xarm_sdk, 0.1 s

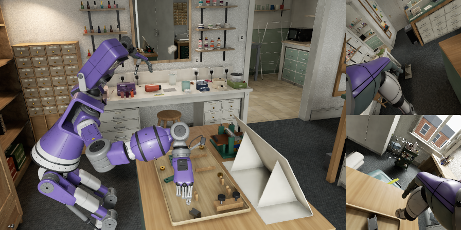R 433 -640 986, 3 0 -100, -20 -98 0, 19, tips 15 23 125, 15 70 126, 7 44 74, -10 40 66. L 402 380 1205, 0 0 -100, -94 -34 0, 96, tips 15 12 123, 21 -106 124, 4 -106 125, -13 -107 122. Base. Camera 249 -1332 1580, 18 91 -37, 98 -21 -2
right.set_servo_cartesian([433.1, -640.3, 986.5, -179.9, -1.6, -11.8])
right.set_gripper_position(165)
right.move_thumb(14.9, 23.3, 124.8)
right.move_index(15.0, 70.2, 125.6)
right.move_middle(6.6, 43.7, 73.9)
right.move_ring(-10.0, 40.0, 65.7)
left.set_servo_cartesian([402.2, 380.5, 1205.2, 179.9, 0.0, -70.0])
left.set_gripper_position(850)
left.move_thumb(15.1, 12.0, 123.1)
left.move_index(21.1, -105.7, 124.2)
left.move_middle(4.0, -106.2, 125.3)
left.move_ring(-12.5, -106.9, 121.6)
base.move(0.0, 0.0, 0.0)

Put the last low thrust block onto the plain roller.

right.set_servo_cartesian([441.5, -627.2, 970.9, -179.8, -1.0, -24.3])
right.move_thumb(15.0, 23.3, 124.7)
right.move_index(14.9, 69.5, 125.5)
right.move_middle(6.6, 43.8, 74.0)
right.move_ring(-10.0, 40.0, 65.8)
left.set_servo_cartesian([402.3, 380.7, 1205.0, 179.9, 0.0, -70.1])
base.move(-0.1, 0.1, 0.0)
